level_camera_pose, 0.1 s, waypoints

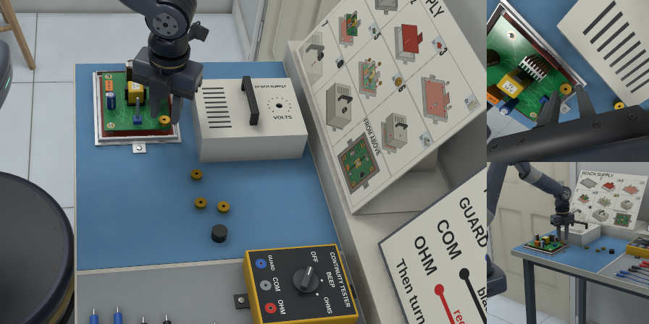R -33 834 840, 0 100 0, 95 0 -30, 29. Base. Camera 886, 10 74 66, 99 -13 0
R492708460500600500595500470029 B500500500

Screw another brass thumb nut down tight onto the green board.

R493706459500600500599500487029 B500501500
